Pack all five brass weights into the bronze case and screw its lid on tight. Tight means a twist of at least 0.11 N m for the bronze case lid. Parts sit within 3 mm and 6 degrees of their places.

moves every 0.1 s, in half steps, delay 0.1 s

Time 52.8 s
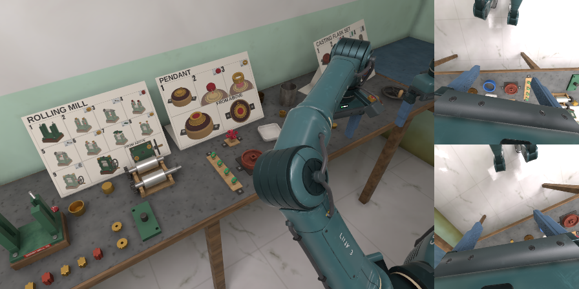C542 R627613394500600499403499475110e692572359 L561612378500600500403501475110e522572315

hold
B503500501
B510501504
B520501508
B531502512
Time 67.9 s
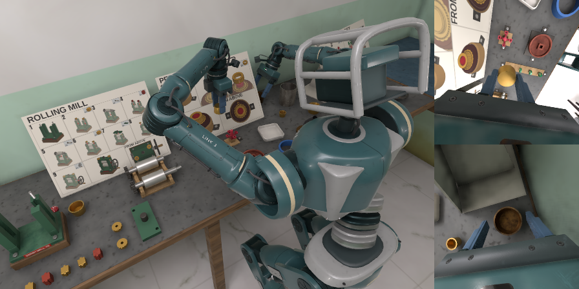C542 R540674537455587478457500590080e615618494 L494635451500600500550500413037e463590384

R500522500
hold
hold
R500500500500500500460
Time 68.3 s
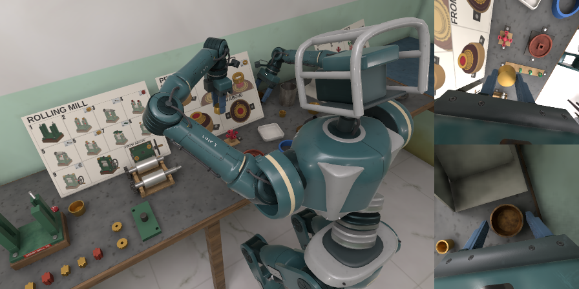C542 R540679537455587479457500590080e616620495 L494635451500600500550500413037e463590384

R500500500500500500460
R500500500500500500460
R500500500500500500460
R500500500500500500490
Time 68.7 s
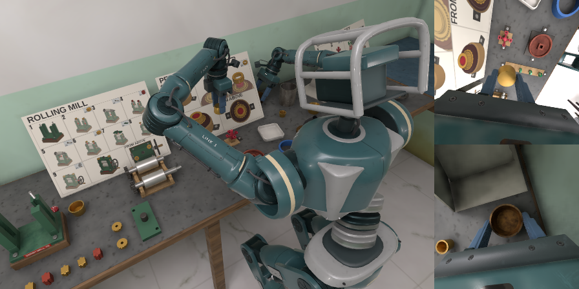C542 R540679537455587479457499590064e616620495 L494635451500600500550500413037e463590384

R500500500500500500490
R500496500500500500490
R500478500
R501454498
R504424495
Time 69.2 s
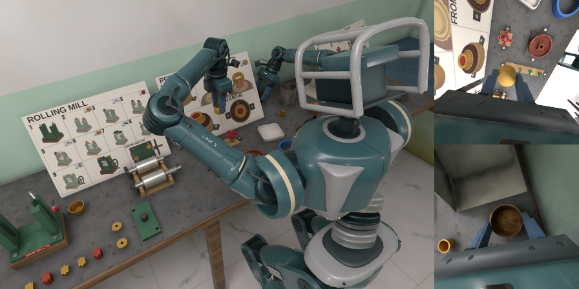C542 R540676537455587479457500590064e616620494 L494635452500600500550500413037e463590384

R514410489e518450489
R537426469e557444487
R562458443e595452485
R579484431e618468478
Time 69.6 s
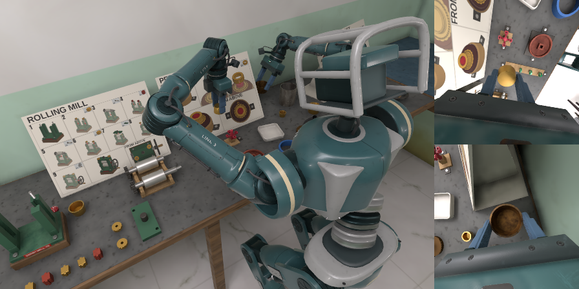C542 R545661533455587479457499590064e621610492 L494635451500600500550500413037e462590384

R580494427e617490475
R581498425e614508474
R581500425
R581498425
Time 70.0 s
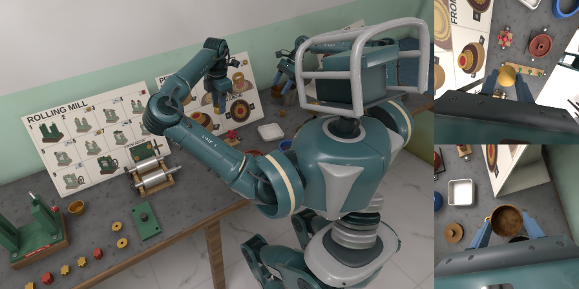C542 R564660516455587479457499590064e651608485 L494635452500600500550500413037e462590384

R580500427e598536460
R577510430
R572526436
R549554457
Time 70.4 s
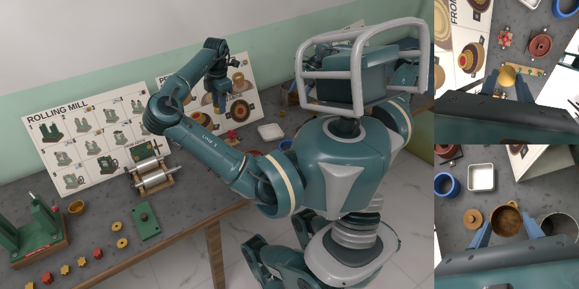C542 R580663502455587479457499590064e670616476 L494635451500600500550500413037e462590384

R524576478
R508570493
R503548499
R500528500
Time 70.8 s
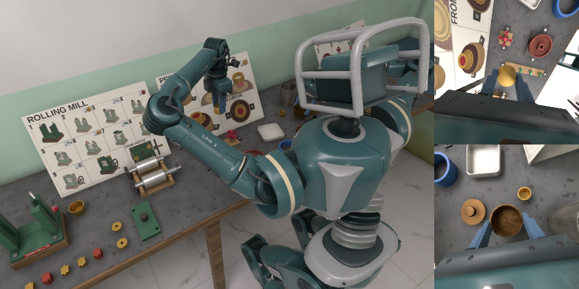C542 R583676499455587479457499590064e674622475 L494635452500600500550500413037e462590384

R500520500
R500510500
hold
hold
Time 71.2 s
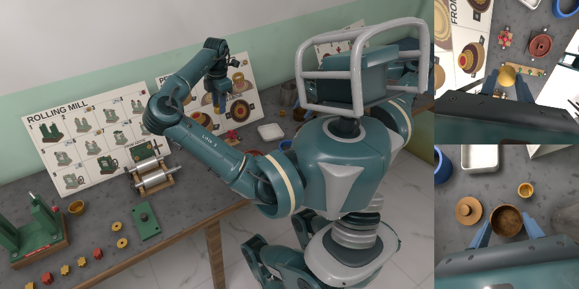C542 R583679499455587479457499590064e674622475 L494635451500600500550500413037e462590384

hold
hold
R500502500500500500519
hold
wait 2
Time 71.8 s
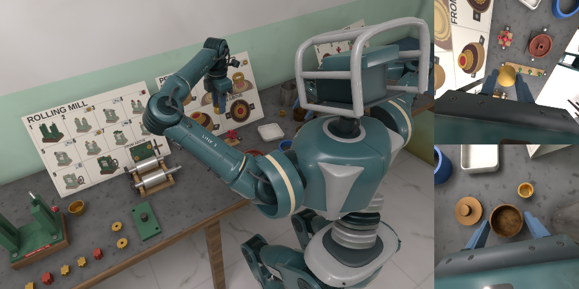C542 R583679499455587479457499590079e674622475 L494635451500600500550500413037e463590384

R500490500
R500474500
R505458503502504492489
R515450509506512478500
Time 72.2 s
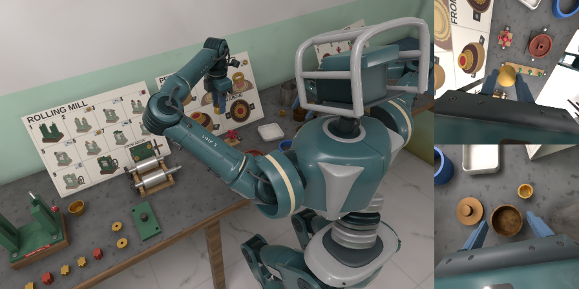C542 R583677499455587479457499590083e674622475 L494635451500600500550500413037e463590384

R534458522512518466500
R558480536513522458500
R573498543513522458500
R572506540512520459500e494496504
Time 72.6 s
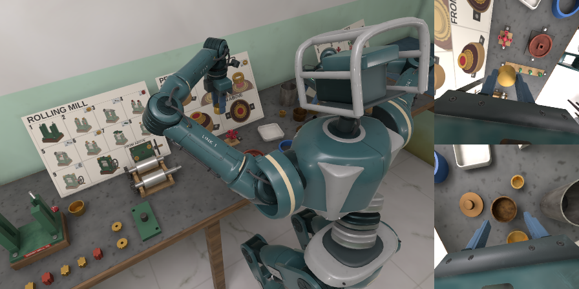C542 R590669503473596489467502594072e672617475 L494635451500600500550500413037e462590384

R555512530512518464500e489498508
R532522517508514473500e486498511
R515522507506508483500e489498508
R505514503
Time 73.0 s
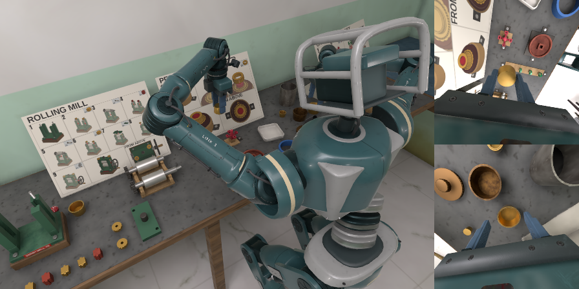C542 R601672510498600499481501598072e670617477 L494635451500600500550500413037e462590384

hold
hold
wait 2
R501510503
R503518504
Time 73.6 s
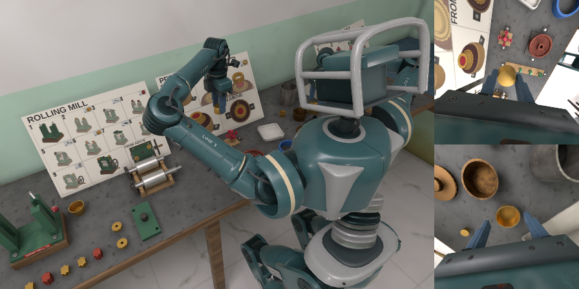C542 R601673510500600500482500598072e670617477 L494635451500600500550500413037e463590384

R503524504
R502520501
R500512500
R500504500
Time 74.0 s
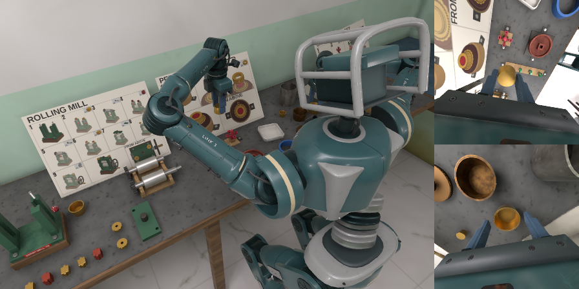C542 R602678510500600500481500598072e670618477 L494635451500600500550500413037e463590384

hold
R500500500501500498460
R500500500501500498460
R500500500500500500460
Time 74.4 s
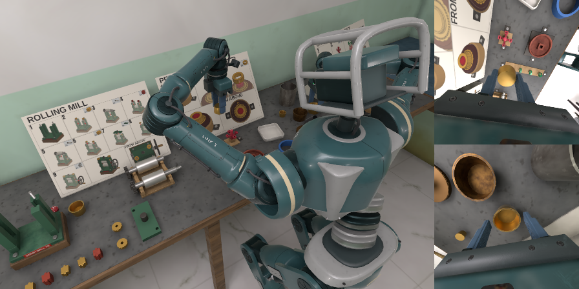C542 R602678510500600500482500598061e670618478 L494635451500600500550500413037e463590384

R500500500500500500460
R500500500500500500490
R500500500500500500490
R500496500500500500490
R500478500500502500500
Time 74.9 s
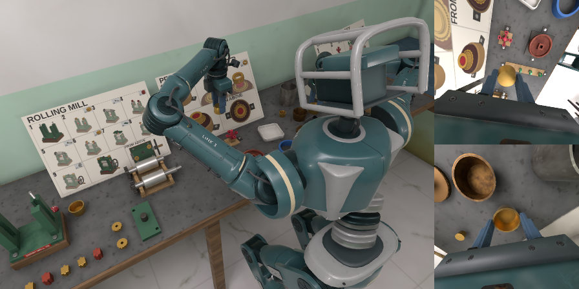C542 R602678510500600500482500598056e670618478 L494635451500600500550500413037e463590384

R498454499500506500500
R488428492500516500500
R474418481500524500500
R447438462500526500500e467454509
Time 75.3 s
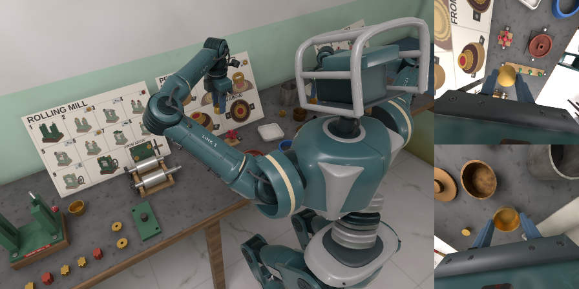C542 R601670510500600500487500599056e669616477 L494635452500600500550500413037e463590384

R431468448500526500500
R437488451500520500500
R454494465499514502500
R477498483
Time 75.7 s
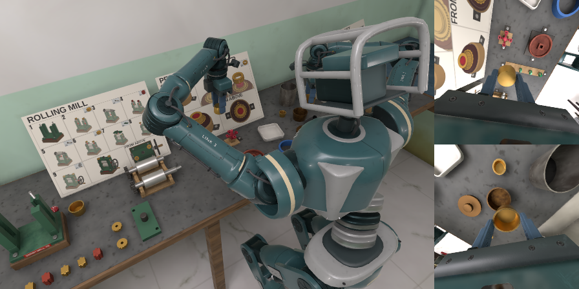C542 R589661501501600500504500600056e661608480 L494635451500600500550500413037e463590384

R492500494
R498500499500500500500
hold
R500498500
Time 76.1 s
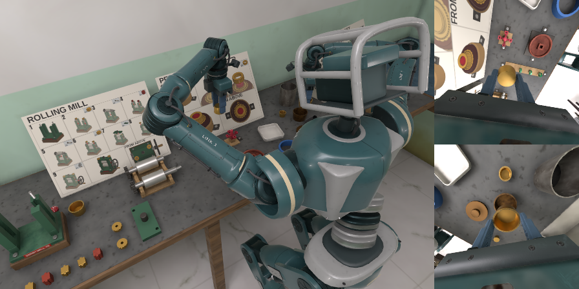C542 R586661499500600500507500600056e659607481 L494635451500600500550500413037e463590384

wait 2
R489512499
R480528500
R482538500
R491540500
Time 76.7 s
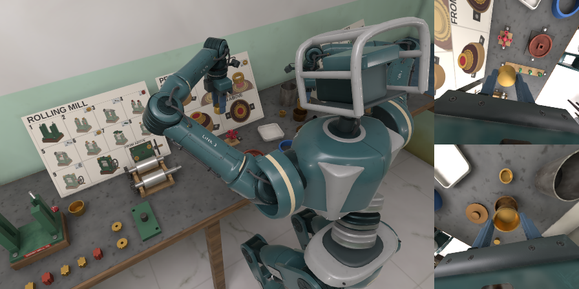C542 R584664499500600500508500600056e658607482 L494635451500600500550500413037e462590384

R498538499
R500538500
R500530500
R500522500
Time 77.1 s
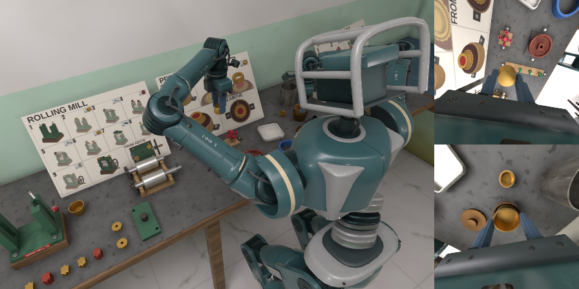C542 R583672499500600500507500600056e656609484 L494635451500600500550500413037e462590384

R500512500
hold
hold
hold
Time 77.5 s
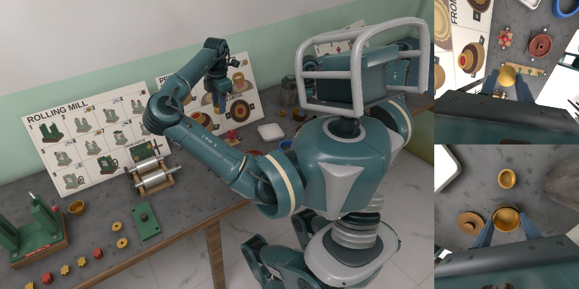C542 R583675499500600500508500600056e656611484 L494635451500600500550500413037e462590384

hold
R500498500500500500510
R500500500500500500509
R500500500e496492498
hold
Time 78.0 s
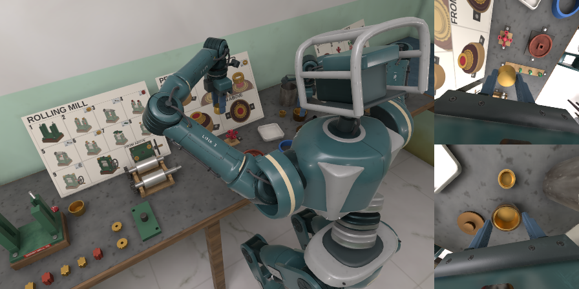C542 R583675499500600500508500600065e656610484 L494635451500600500550500413037e462590384

R499490497496502505490 L505500503504502495500
R494474495488504512500 L512498508512504488500
R483460490481506522500 L523498513521508479500
R467454480473510529500 L531498519530512470500
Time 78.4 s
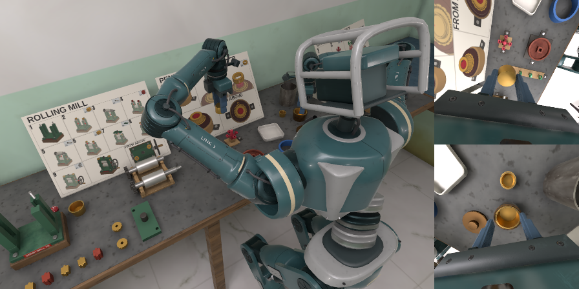C542 R581670498492599492510508599055e659610483 L496635453508599508548503412037e460593381

R451452473465512537500 L537498524536514461500
R438450467462512540500 L539494525539514459500e466544460
R433450464463512542500 L540492523539514459500
R431446463463512542500 L540490523541514459500
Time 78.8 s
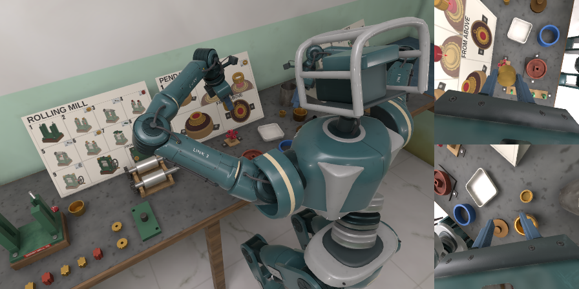C542 R571661492468591472512533594055e660613483 L503634457532590529542513410037e455599376

R430446465461512541500 L540492523539516459500
R430444465461512541500e497516505 L540490523539516459500
R430444465463514542500e500516504 L539488520539514459500
R432442466463514542500 L538486518539514459500
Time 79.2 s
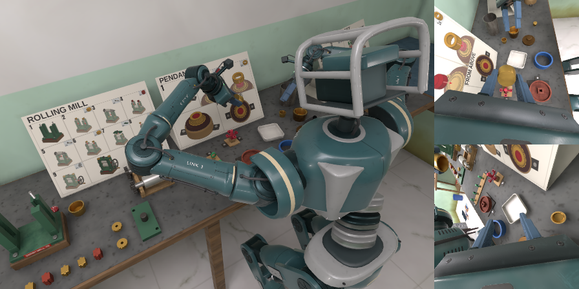C542 R555648484438563453505562578055e660617484 L512632463562562548538529412037e448614369

R434442467461512541500 L536486517539516459500
R435442470461512541500 L535486519541516460500
R435440470463512542500 L534484518540514461500
R437440470463512542500 L533484515538514460500
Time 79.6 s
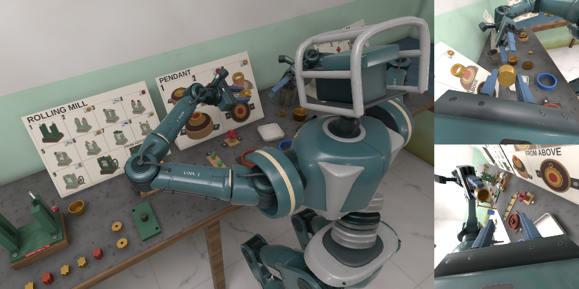C542 R541636478420528447489581558055e658623486 L519629467580527553539543419037e446629370

R447450476468512536500 L525486512532512464500
R461464484477510527500 L517490510525508474500
R478476490485506517500 L511492505516506485500
R492490494 L506496501508502493500
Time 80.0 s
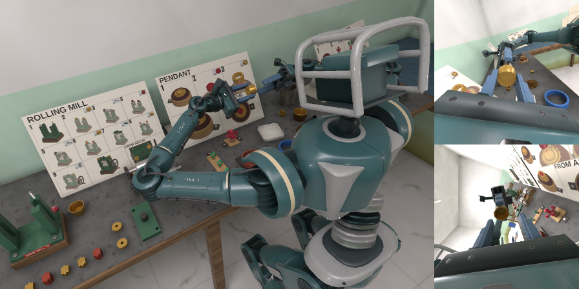C542 R533628474413502450476587544055e655630489 L523627469586501550543549424037e446642374

R497496496 Le500500500
hold
R500500500
hold
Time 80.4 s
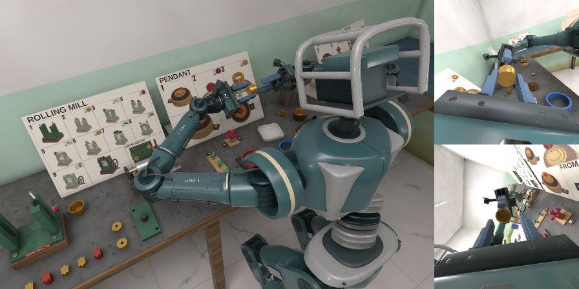C542 R532627474413500450476587544055e654631489 L524627469586500550544550425037e446642374

hold
R492496489e492494503
R482494481e484488506
R478492476
R479494479
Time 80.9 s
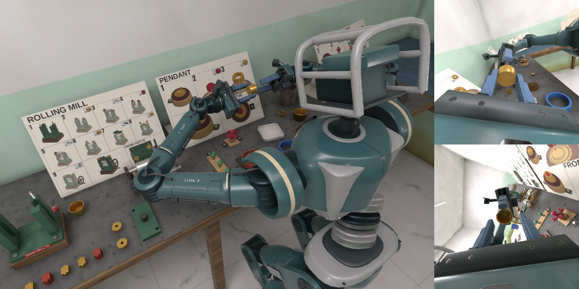C542 R530626471413501450476587544055e653630490 L524627469586500550544550425037e446642374

R482496483
R483498485
R490500493
R496500498
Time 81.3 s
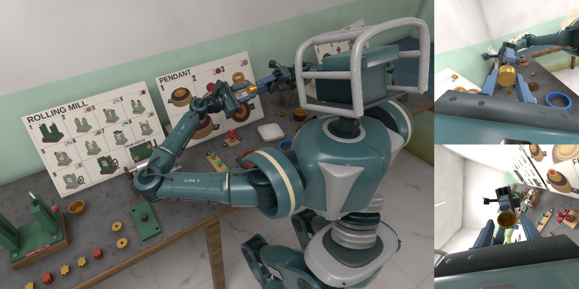C542 R526626468413501450476587544055e649629491 L524627469586500550544550425037e446642374

hold
R500500500499500502460
R500500500500500500460
R500500500500500500460
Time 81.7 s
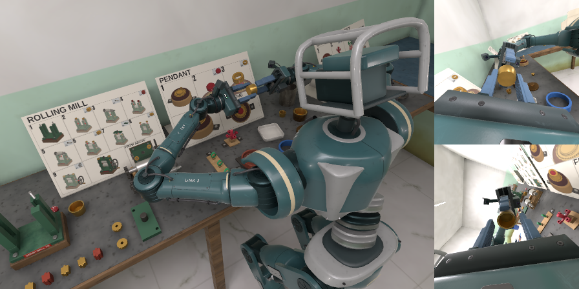C542 R526626468413500450475587543050e649629491 L524627469586500550544550425037e446642374

R500500500500500500460
R500500500500500500490
R500500500500500500490
R500500500500500500490 L500500500500502500517
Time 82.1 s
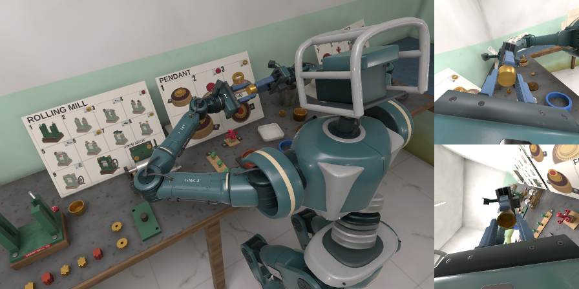C542 R526626468413500450475587544039e649629491 L524627469587500550544550425037e446642374

hold
L502500501500500500500
hold
R502498501 L496500498
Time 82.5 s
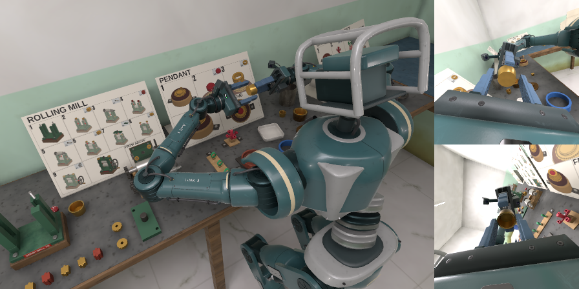C542 R526626468413500450475587544039e649629491 L524627469587500550543550425054e446642374

R510500507 L479500488
R519500511 L458502476499500502509
R515508507 L437506464494496504500
R501514498 L421514457488494507500
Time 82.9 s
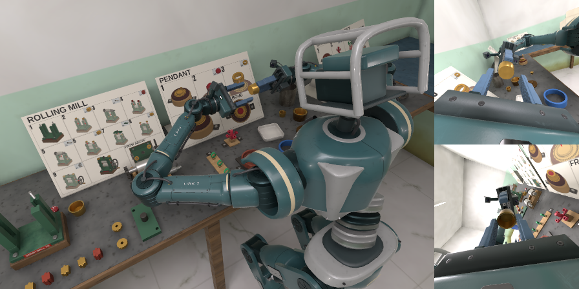C542 R529626469413500451475587544039e651629490 L518627465587501550543550425060e446642370

R488516492 L407522452481490513500
R483510490 L402528450475486517500
R488506492 L402532450469484519500
R495502497 L402534450469484519500
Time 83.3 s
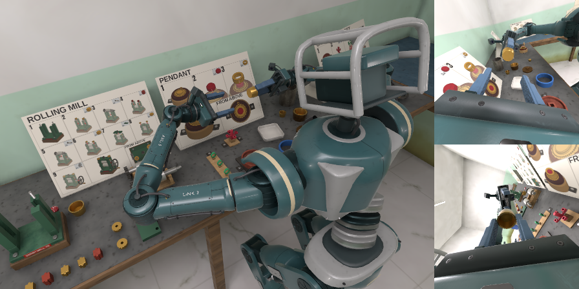C542 R526629468413500450475587544039e649631491 L496633453580520556546540421063e446637349

L400534449469484519500
L401534447470484521500
L398534448470482521500
L398532448468482521500
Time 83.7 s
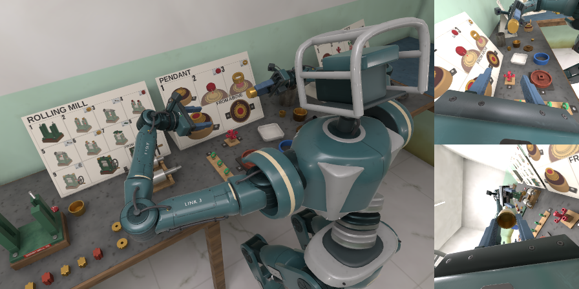C542 R526629468413500450475587544039e649631491 L475640442569543559551530419063e449634338

L399532446469484519500
L399532446469484519500
L397532446470484521500
L397532446470484521500
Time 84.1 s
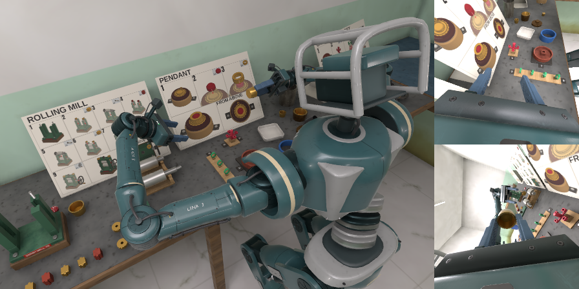C542 R526629468413500450475587544039e649631491 L454647430555564554557519420063e450633333

L397530446470484521500
L397530446468484521500
L397530446468484521500e498492510
Re501496498 L396530445468484521500e496490514
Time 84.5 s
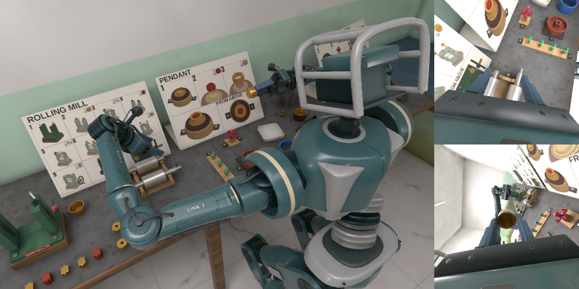C542 R526629468413500450475587544039e649631491 L436652420541579545563511423063e450633334

L396530443470484521500
L396530443470484521500
L396530443470484521500
L396528445468484521500
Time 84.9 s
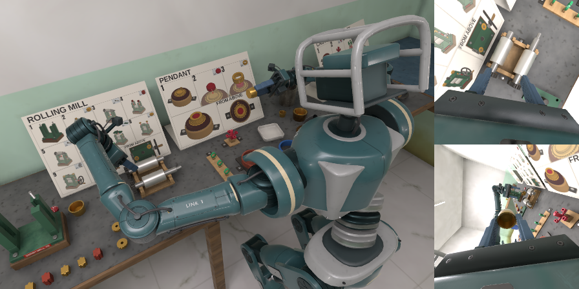C542 R526629468413500450475587544039e649630491 L414658407524592530571504430063e449632337

L396528445468484521500
L396526445470484521500
Re501500498 L395526442470484521500e491486547
L395526442469484523500
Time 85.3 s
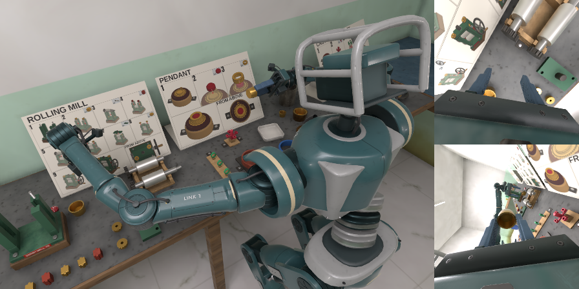C542 R526629468413500450475587544039e649630491 L391665393508599509580499440063e446630347

L401524447469484523500
L412526452470484521500
L438530467476488518500
L466534484483494512500
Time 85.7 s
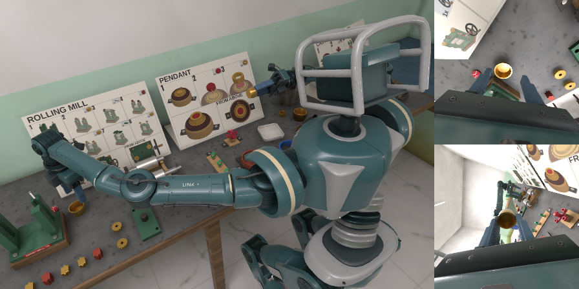C542 R526629468413500450476587544039e649630491 L374670382495599489586499450063e445628360

L485524495490498507500
hold
L499502502
hold
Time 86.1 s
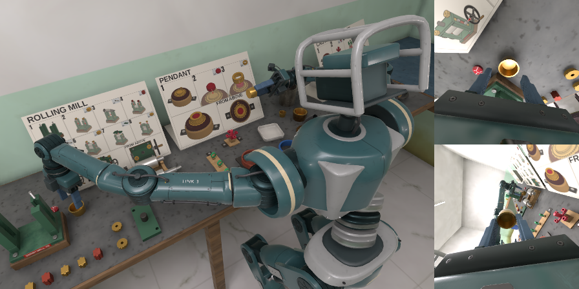C542 R526629468413500450475587544039e649630491 L372673381493599484587499451063e445629361

hold
hold
hold
L504512502501500503500
L506526501
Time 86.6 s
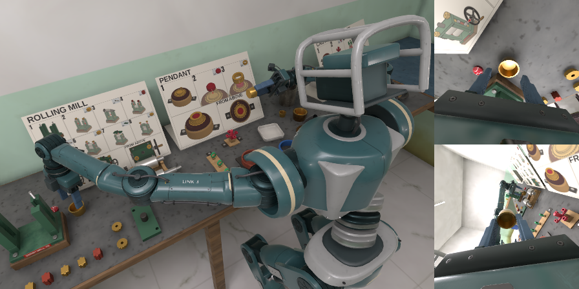C542 R526629468413500450475587544039e649630491 L372674381492598484587499451063e445629361

L505532498
L504528500
L502516501
hold
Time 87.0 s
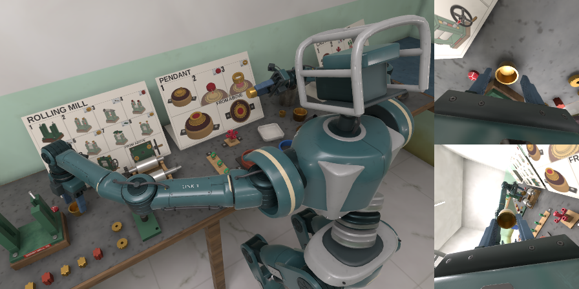C542 R526629468413500450475587544039e649630491 L373680381491598485587500451063e445632357

hold
hold
L500500500500500500460
L500500500500500500460
L500500500500500500460
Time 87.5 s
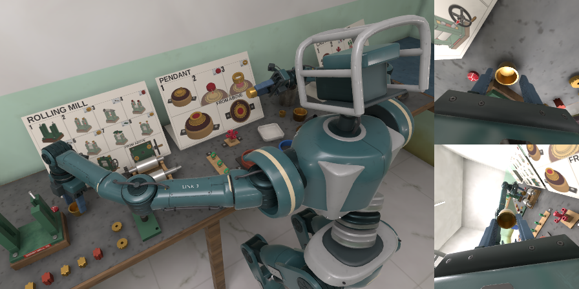C542 R526629468413500450475587544039e649630491 L373680381491598485587500451054e445632357

L500500500500500500460
L500500500500500500490
L500500500500500500490
R504498497503500495500 L500488500500500500490
R508496493505502485500 L500466500
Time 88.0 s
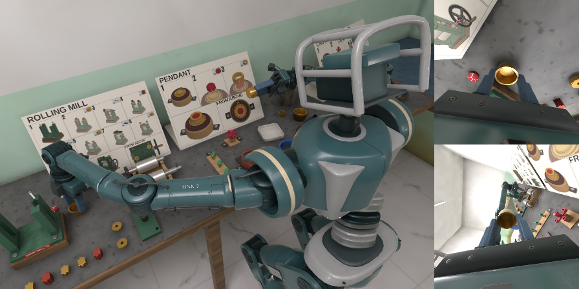C542 R526629468413501450476587544039e649629491 L373680381491598485587500451047e445632357

R514490484511504472500 L500436500500498500500
R521484479516506461500e514404475 L502408501500494500500
R526482477519506454500 L515398507500492500500
R529482476521508450500 L535404519499492502500
